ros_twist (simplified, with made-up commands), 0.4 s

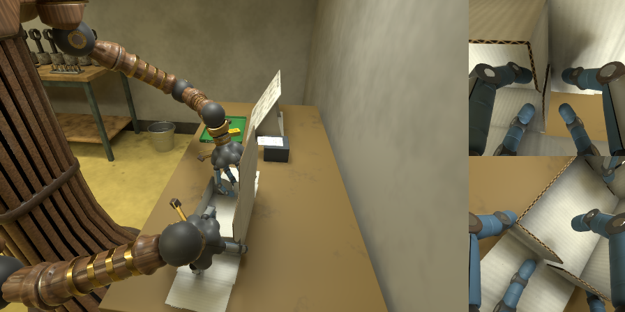R 648 -129 41, -6 64 -77, 100 0 -8, 160, tips 0 -69 180, 60 0 179, 0 110 177, -39 0 177. L 701 117 51, 37 -14 -92, -61 71 -35, 64, tips 0 43 179, 42 0 179, 0 -41 179, -41 0 179. Base. Camera 831 -591 659, -18 82 -55, 98 21 -1

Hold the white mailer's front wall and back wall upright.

right_twist: {linear: {x: 0.000, y: 0.000, z: 0.000}, angular: {x: 0.00, y: 0.00, z: 0.00}}
right_gripper: {position: 0.145}
right_thumb: {thumb_x: 0.000, thumb_y: 0.000, thumb_z: 0.000}
right_index: {index_x: 0.000, index_y: 0.000, index_z: 0.000}
right_middle: {middle_x: 0.000, middle_y: 0.000, middle_z: 0.000}
right_ring: {ring_x: 0.000, ring_y: 0.000, ring_z: 0.000}
left_twist: {linear: {x: 0.001, y: 0.000, z: 0.007}, angular: {x: 0.00, y: 0.00, z: 0.00}}
left_gripper: {position: 0.074}
left_thumb: {thumb_x: 0.000, thumb_y: 0.000, thumb_z: 0.000}
left_index: {index_x: 0.000, index_y: 0.000, index_z: 0.000}
left_middle: {middle_x: 0.000, middle_y: 0.000, middle_z: 0.000}
left_ring: {ring_x: 0.000, ring_y: 0.000, ring_z: 0.000}
cmd_vel: {linear: {x: 0.000, y: 0.000}, angular: {z: 0.000}}
